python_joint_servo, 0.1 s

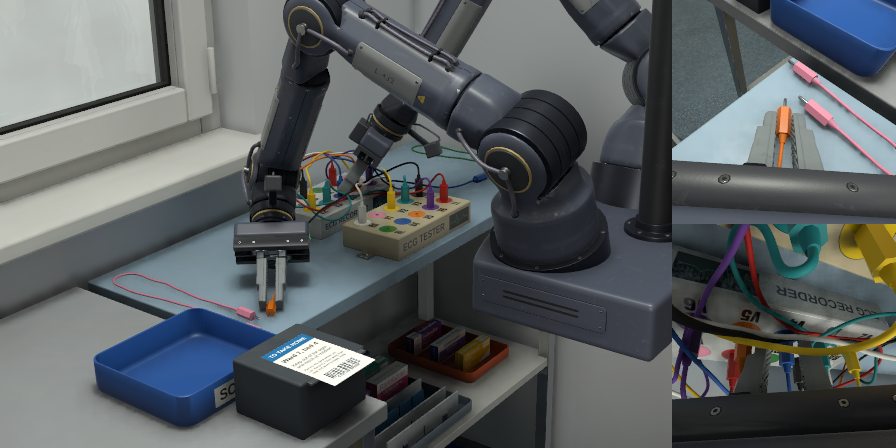R joints -33 52 -20 106 -29 -4 22, 538 -8 60, 49 27 -83, -45 89 2, 25. L joints -2 64 -12 87 -50 81 -18, 401 345 18, -52 65 -56, 78 62 0, 13. Torso joints 519. Base. Camera -616 1417 707, 59 -72 -36, -78 -63 -3
right.servo_j([-0.581, 0.909, -0.350, 1.857, -0.504, -0.072, 0.381])
right.gripper.move(0.025)
left.servo_j([-0.043, 1.117, -0.202, 1.518, -0.869, 1.419, -0.309])
left.gripper.move(0.013)
torso.move(0.519)
base.move(0.000, 0.000, 0.000)

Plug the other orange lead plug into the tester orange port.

right.servo_j([-0.579, 0.911, -0.345, 1.853, -0.504, -0.064, 0.381])
left.servo_j([-0.043, 1.117, -0.202, 1.520, -0.871, 1.412, -0.307])
left.gripper.move(0.000)
